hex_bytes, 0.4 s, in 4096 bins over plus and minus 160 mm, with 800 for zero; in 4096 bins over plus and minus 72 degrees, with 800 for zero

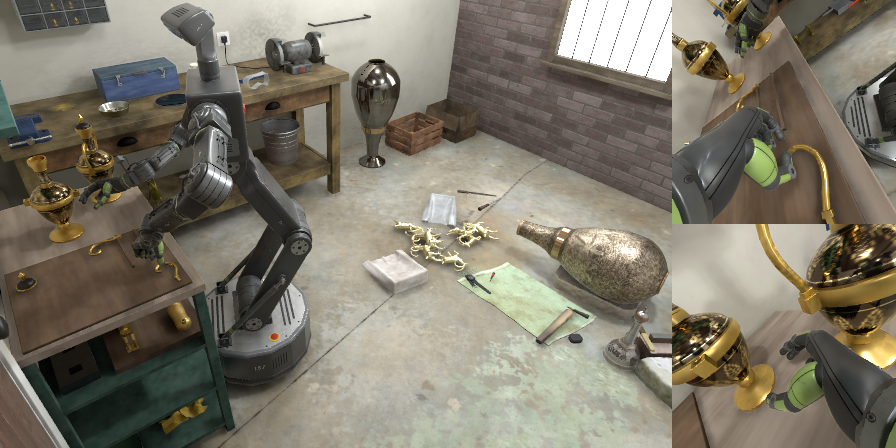R -904 916 1433, -49 46 -74, -83 0 55, 65, tips 15 7 124, 24 87 126, 7 87 125, -10 40 66, -22 39 60. L -574 950 1141, 0 100 -1, 69 0 -72, 10, tips 17 -29 107, 18 -64 108, 6 -43 74, -10 -40 66, -22 -39 60. Base. Camera 1785, 0 58 82, 100 0 0

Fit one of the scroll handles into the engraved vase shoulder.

8008008008008008005388008008008008008008008008008008008008008008008107E489F80080380FE5A800800800800800800800800800800800800800800800800800800
